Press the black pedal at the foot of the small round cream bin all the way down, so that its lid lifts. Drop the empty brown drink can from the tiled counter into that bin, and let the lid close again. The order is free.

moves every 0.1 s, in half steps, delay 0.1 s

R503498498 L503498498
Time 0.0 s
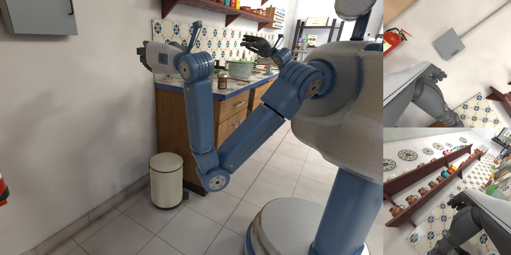C522 R582497626404489527529473592136t521485675i530648677m506649678r482650673l460647646e699602589 L470505473502493600600504498136t521515675i530352677m506351678r482350673l460353646e521620427

Lt510495502i500495498m500499500
Lt552463501i502479490m500487498r500495499l500499499
L503496501t581420481i505460476m500467494r498483494l496494496
Lt569386452i507452466m500452483r495459479l491486490
Lt512380434i506467473m501450471r494455471l485474478
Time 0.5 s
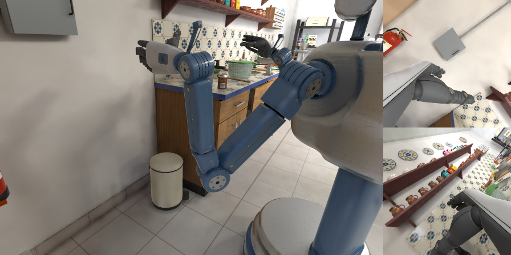C522 R582497626404489527529473592136t521485675i530648677m506649678r482650673l460647646e699602589 L470505473502493600600504498113t594459668i533325664m506325674r481337669l459353646e521620427

Lt474415449i503484485m501474482r496474481l487477479
Lt472462478i501496495m500486488r498487488l492487486
R503498501 Lt487492498i498504504m500498498r499494495
Lt497512510i490535527m499533521r500511510l499502501
Lt490531517i487578537m499602525r503570530l503531517
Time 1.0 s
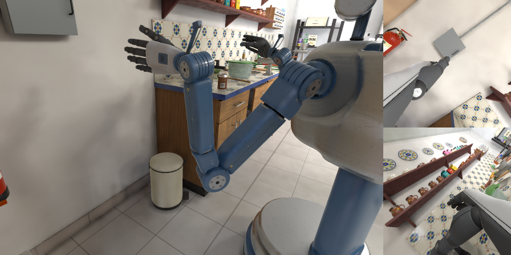C522 R582497626404489527529473592136t521485675i530648677m506649678r482650673l460647646e699602589 L470505473502493600600504498038t584357609i536307650m506288651r475297641l445332629e521620427

Lt476549515i490608523m502639476r508628501l515587509
Lt459560499i497588505m503605434r509621443l521605466
Lt462549491m504544440r506566425l516572440
Lt475530492l509521452
Lt490510496i501504499m500501496r501501486l504502484
